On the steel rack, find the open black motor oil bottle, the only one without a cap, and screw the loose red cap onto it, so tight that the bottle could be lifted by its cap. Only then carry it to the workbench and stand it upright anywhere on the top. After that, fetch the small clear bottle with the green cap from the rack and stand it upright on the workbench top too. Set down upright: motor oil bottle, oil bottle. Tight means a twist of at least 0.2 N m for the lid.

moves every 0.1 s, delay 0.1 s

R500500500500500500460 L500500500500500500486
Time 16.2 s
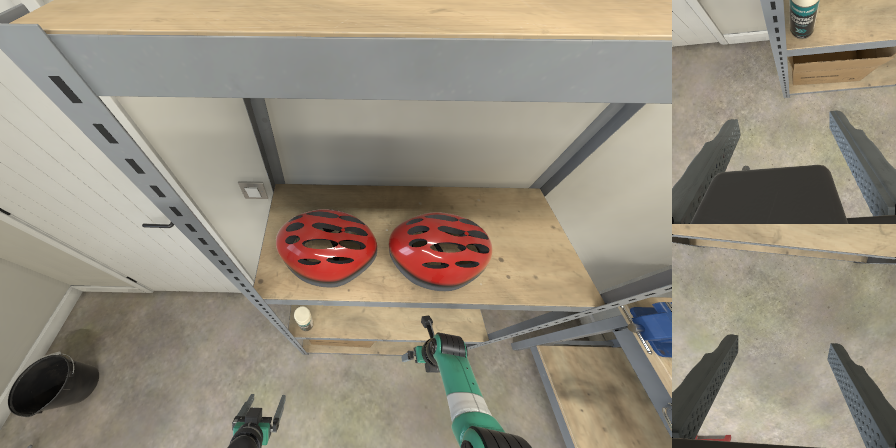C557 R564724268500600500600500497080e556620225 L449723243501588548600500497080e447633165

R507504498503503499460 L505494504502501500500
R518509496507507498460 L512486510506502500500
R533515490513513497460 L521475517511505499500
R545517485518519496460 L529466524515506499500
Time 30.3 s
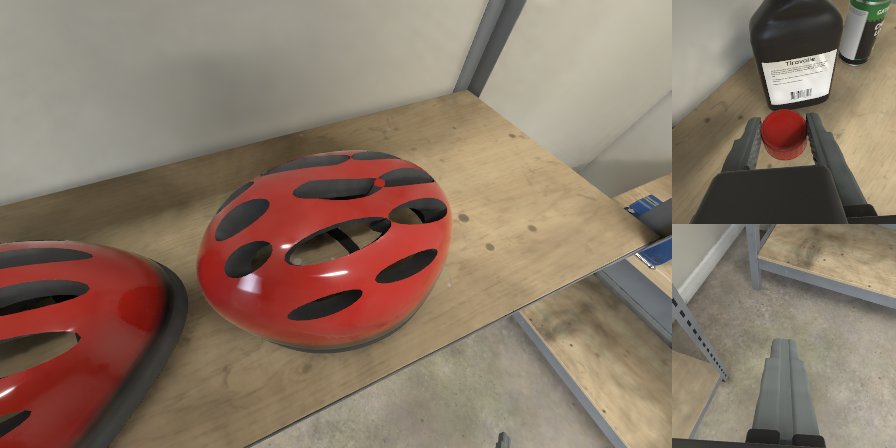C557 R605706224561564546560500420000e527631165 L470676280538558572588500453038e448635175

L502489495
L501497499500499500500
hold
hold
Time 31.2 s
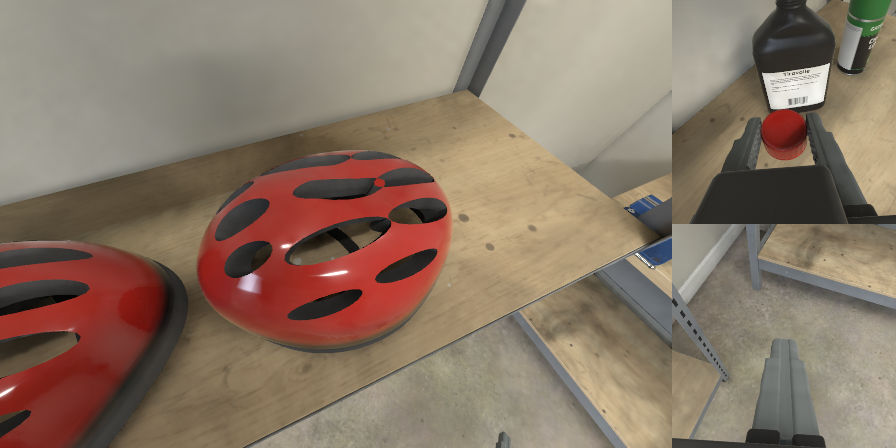C557 R605705224561564546560500420000e527631165 L471671278535557574590500457038e447634171

R500473500e499474500 L500473500e500475500
R500470500e498473499 L500470500e500474501
R500471500e499474499 L500471500e500475501
R500473500e499474499 L500473500e500475501
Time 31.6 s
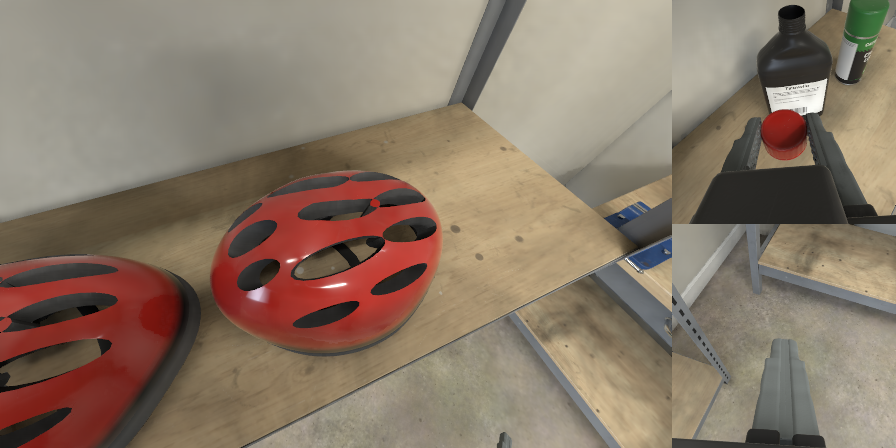C557 R605704224561564546560500420000e526632164 L471669278535557574590500457038e447635171

R500478500e502475501 L500478500e500475500
R500486500e503480502 L500486500e500479500
hold
L500499500
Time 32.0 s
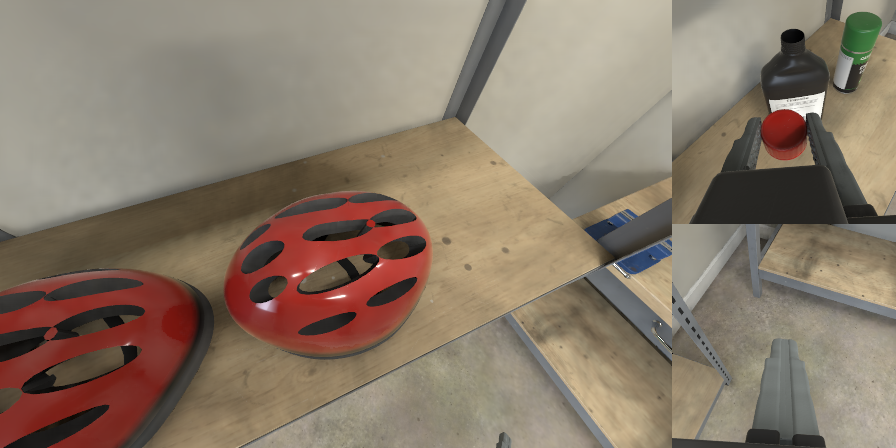C557 R605705224561564546560500420000e527631165 L471671278535557574590500457038e447635171

hold
hold
hold
L506497511500496500500
L513495522499491499500
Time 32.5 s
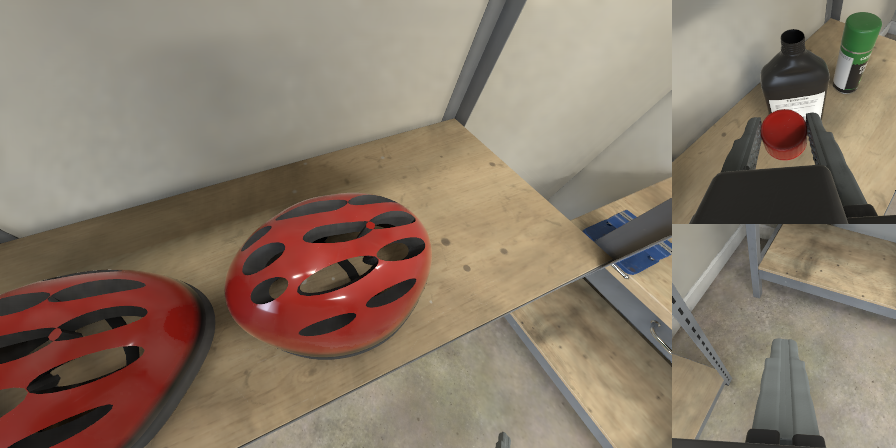C557 R605706224561564546560500420000e527631165 L471671278535557574590500457038e447634171

L521491536499485499500
L526489544500481500500
L529489548501478500500
L530491548501478500500
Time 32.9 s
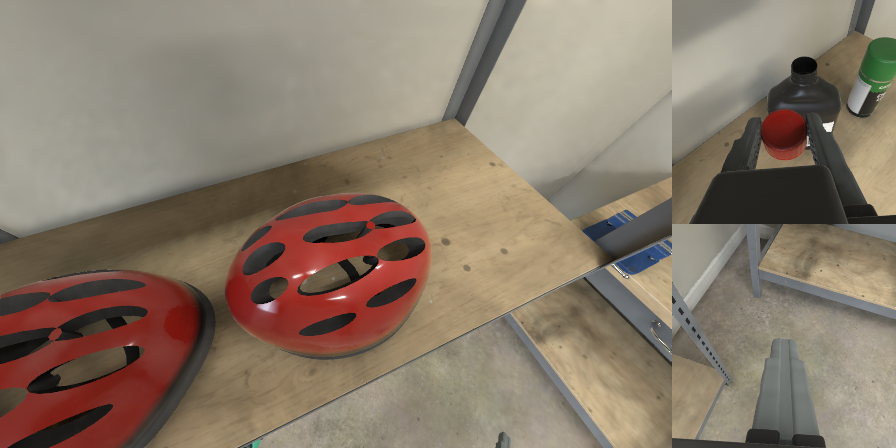C557 R605705224561564546560500420000e527631165 L478669290521558579597500474038e447635181

L527495545500480499500
L523499540500483500500
L517501533500486500500
L513501525500489500500
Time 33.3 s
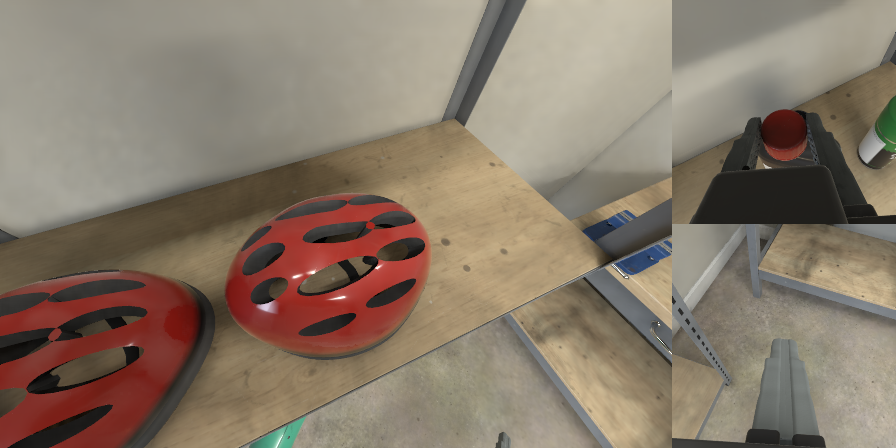C557 R605705224561564546560500420000e527631165 L488667306502557582600500497038e457633200

L508501514
hold
hold
L499500500
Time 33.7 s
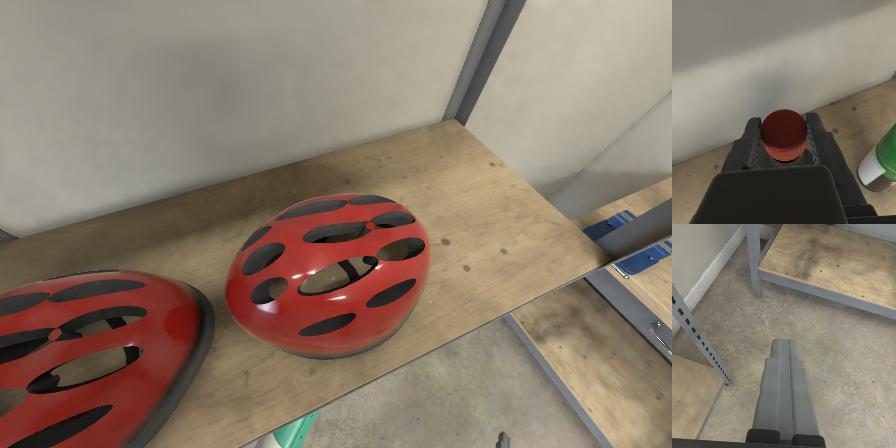C557 R605705224561564546560500420000e527631165 L491667311496557582600500505038e463629208

hold
hold
L499502499502499500500
L499504498504499500500
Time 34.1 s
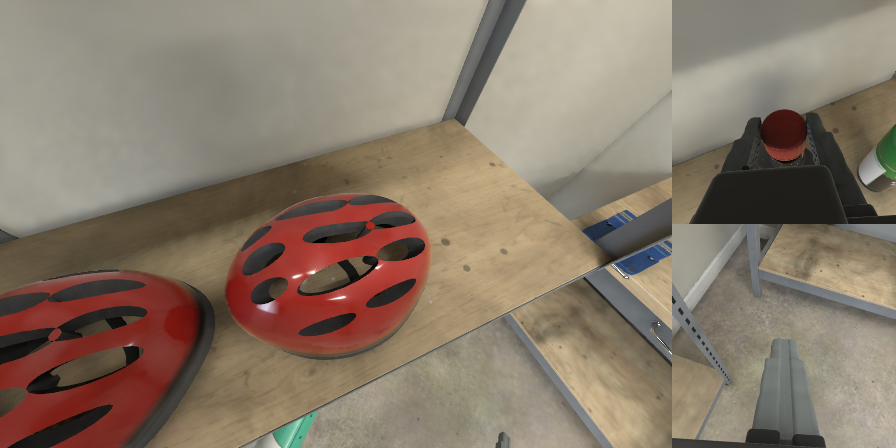C557 R605705224561564546560500420000e527631165 L490667311496557582600500505038e463629208

L499506497506498501500
L500505497506498501500
L500504498507498501500
L500504498507499500500
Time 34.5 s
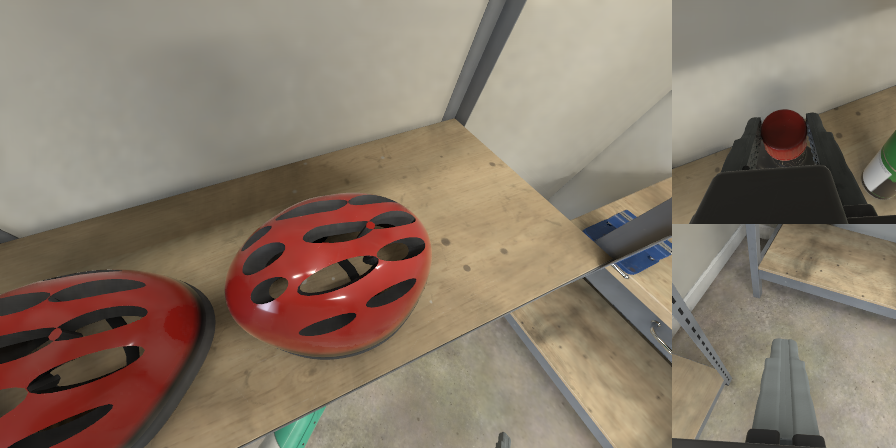C557 R605705224561564546560500420000e527631165 L490669310494553585600500507038e462630206

L499505498507500500500
L500505498
L501505499
L501503500
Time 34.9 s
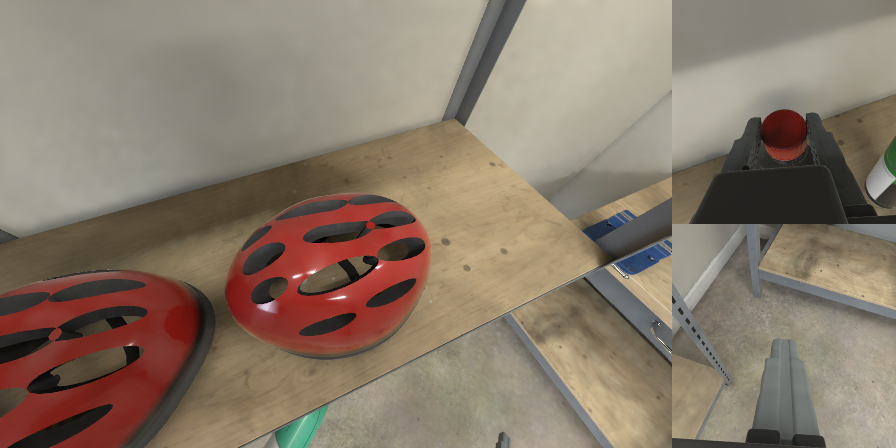C557 R605705224561564546560500420000e527631165 L490671309494546589600500507038e462631204

L500502502
L500501503
L499500504
L500501504499500500500
